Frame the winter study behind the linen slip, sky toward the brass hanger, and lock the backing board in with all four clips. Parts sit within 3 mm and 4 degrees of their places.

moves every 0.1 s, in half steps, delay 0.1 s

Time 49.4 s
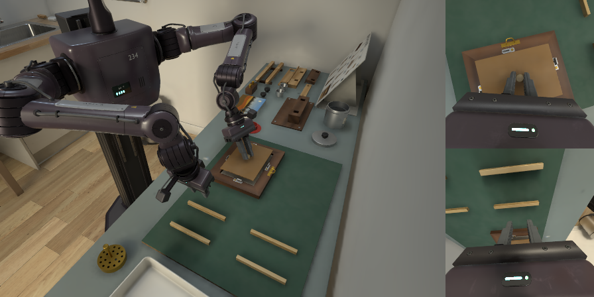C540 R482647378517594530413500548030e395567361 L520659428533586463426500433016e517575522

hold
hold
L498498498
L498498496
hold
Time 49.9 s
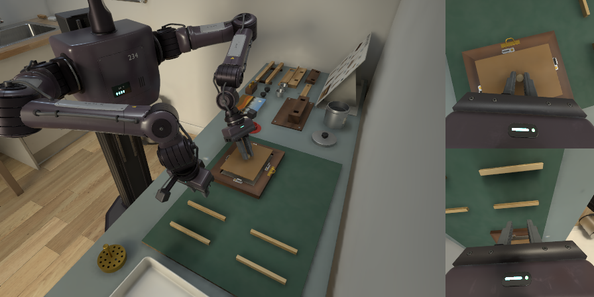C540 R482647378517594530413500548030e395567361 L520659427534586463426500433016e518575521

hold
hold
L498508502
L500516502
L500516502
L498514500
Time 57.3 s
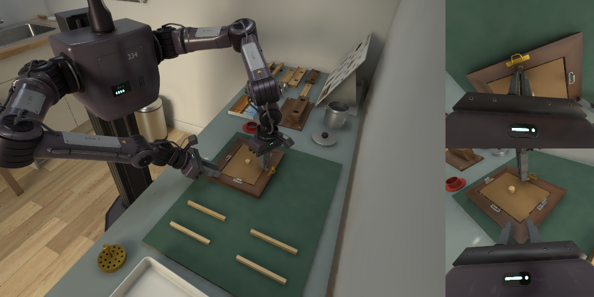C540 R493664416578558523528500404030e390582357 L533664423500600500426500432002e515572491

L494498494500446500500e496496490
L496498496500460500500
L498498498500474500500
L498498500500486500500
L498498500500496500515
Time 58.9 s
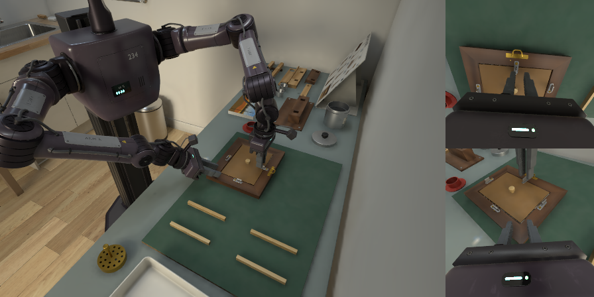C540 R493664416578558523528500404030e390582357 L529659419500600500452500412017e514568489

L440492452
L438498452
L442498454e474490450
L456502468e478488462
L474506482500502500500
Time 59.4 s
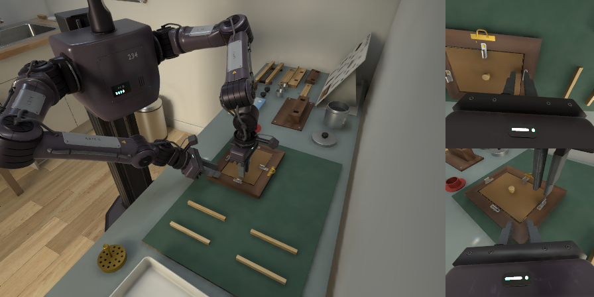C540 R493664416578558523528500404030e390582357 L513658406500600500452500412017e509566478

L488506494
hold
hold
hold
hold
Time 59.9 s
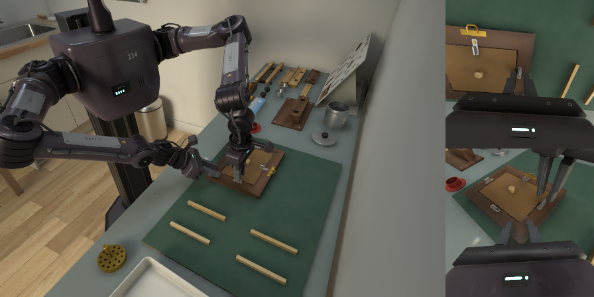C540 R493664416578558523528500404030e390582357 L511659404500600500452500412017e507566475

hold
hold
L502500502
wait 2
L498498502
hold
L498504502
L498514502
L498522502498498500500
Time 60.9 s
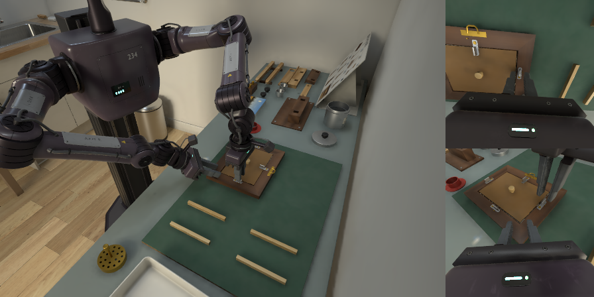C540 R493664416578558523528500404030e390582357 L511659404500600500452500412017e507566475

L498524502
L498518502500500500483
hold
hold
hold
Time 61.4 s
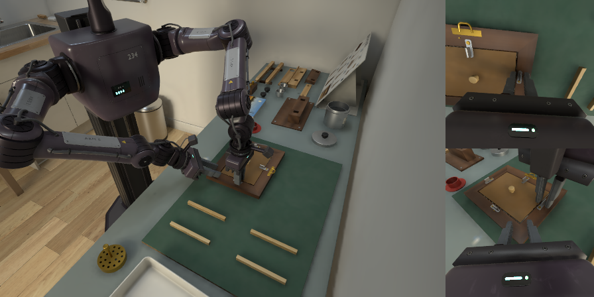C540 R493664416578558523528500404030e390582357 L511664404500600500452500412017e507569474

hold
hold
L500498502498494500500
L500498504498484500500
L500498506500470500500
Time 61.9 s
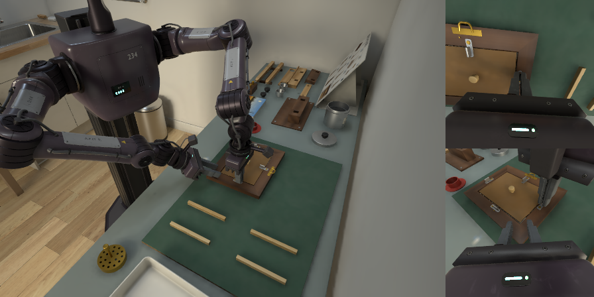C540 R493664416578558523528500404030e390582357 L511664405500600500454500411002e508569475

L500498508500456498500
L500498508500444500500
L500498510500438500500
L498498510500438500500e502502504
L498498510500436500500e498492500
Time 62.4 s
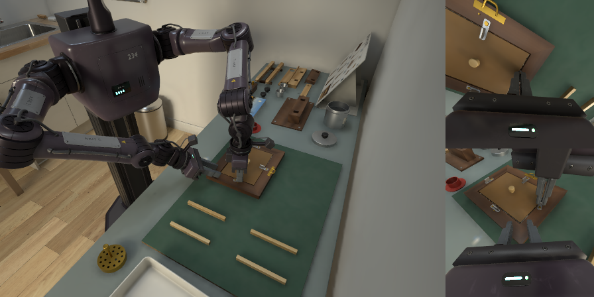C540 R493664416578558523528500404030e390582357 L511664406500600500495500400002e510572477

L496498510500436500500e500500500
L496498510500436500500e502502502
L494498510500436500500e500498500
L494498510500436500500e502504502
L492498508500438500500e500504498
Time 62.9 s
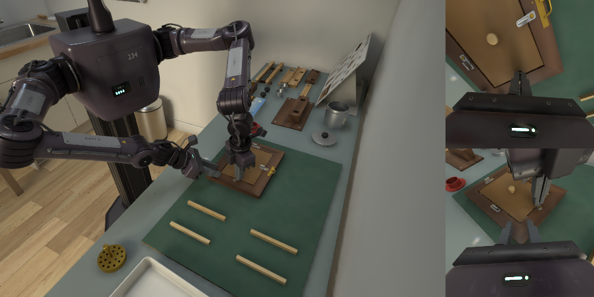C540 R493664416578558523528500404030e390582357 L511664409500600500554500416002e510571479

L492498508500442500500e498496498
L494498506500454500500e498500496
L494498506500468500500
L496498504500480500500
hold
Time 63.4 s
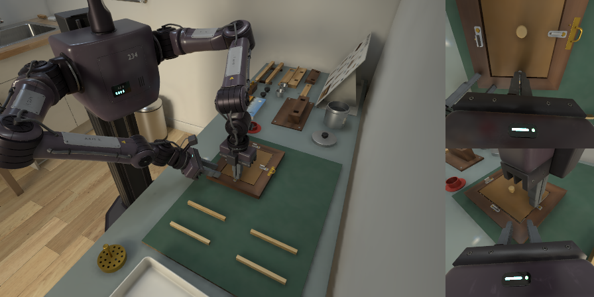C540 R493664416578558523528500404030e390582357 L509664410501600500586499450002e511571480

L498498504500498500515
hold
hold
L498498502
hold
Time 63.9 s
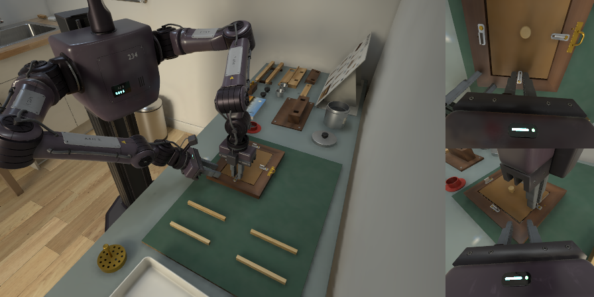C540 R493664416578558523528500404030e390582357 L509664410501600500588499453017e511571481

hold
L500492502e494488492
L500474502e492472496
L502466512500512500500e496472506
L510474530500530500500e502474520
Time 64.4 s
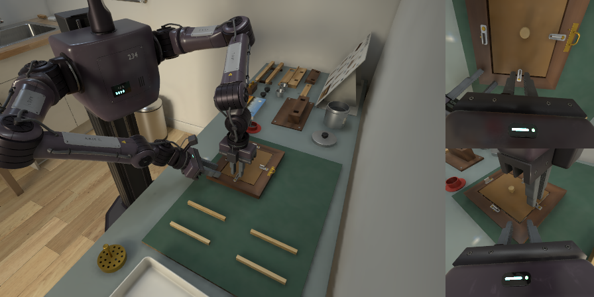C540 R493664416578558523528500404030e390582357 L509661410501600500588499452017e510568480

L518486546500548500500
L526494560500562500500
L528498568500570500500
L528498570500574500500
L528496570500576500500
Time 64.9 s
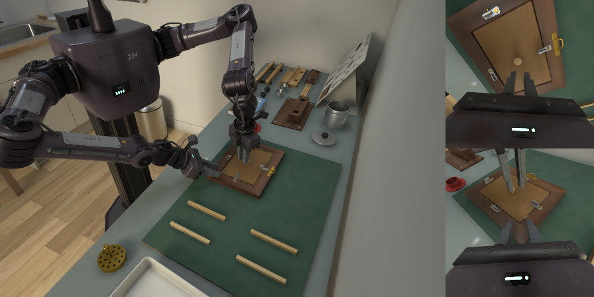C540 R493664416578558523528500404030e390582357 L516658425501600500550499413017e513562493

L528496572500576500500
L528498572502576500500
L528498568502574500500e502500554
L526498562500568500500e504512556
L522498554500560500500e504518552
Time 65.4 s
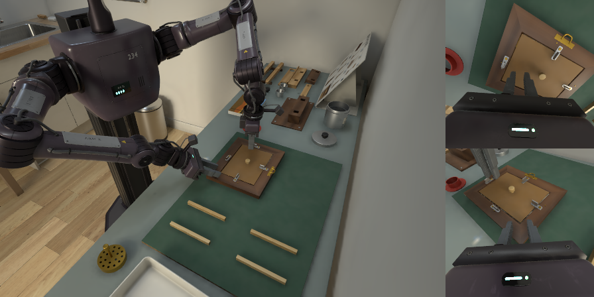C540 R493664416578558523528500404030e390583357 L525658446500600499475499403017e515560514

L514502542500544500500
L508506526500528500500
L504506512500514498500
hold
hold
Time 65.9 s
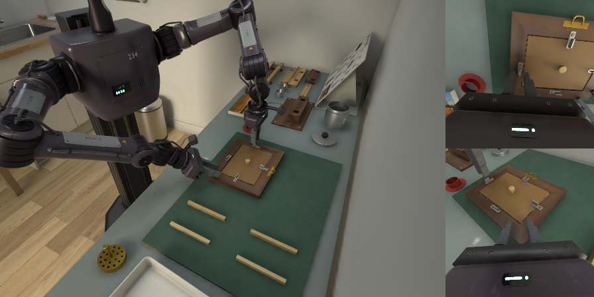C540 R493664416578558523528500404030e390582357 L528659452500600499452499412017e515562521

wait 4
L496498498
hold
L498498500
hold
L498500502
L498510502502502500500
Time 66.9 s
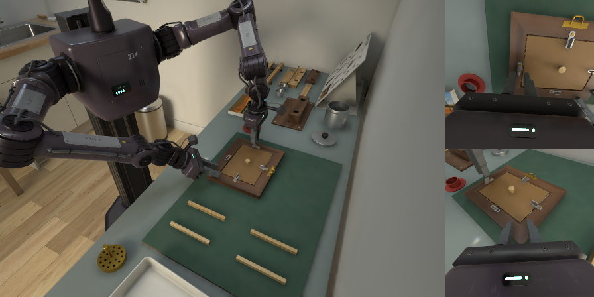C540 R493664416578558523528500404030e390582357 L528659452500600499453500412017e515562520

L498520502
L500524500500500502500
L500522500500500502483
L498512502
hold
